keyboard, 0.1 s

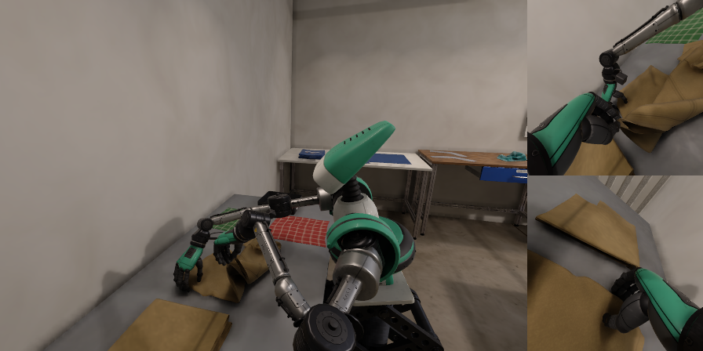R -274 664 820, 1 100 -1, -50 0 -87, 45, tips 15 17 125, 21 77 125, 4 77 125, -12 77 122, -28 79 109. L -115 509 744, -8 100 5, 79 10 -60, 0, tips 16 -50 121, 22 -61 126, 5 -48 123, -12 -50 122, -27 -52 109. Base. Camera 681, 0 29 96, 100 1 0

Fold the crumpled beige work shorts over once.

R> f1 x1
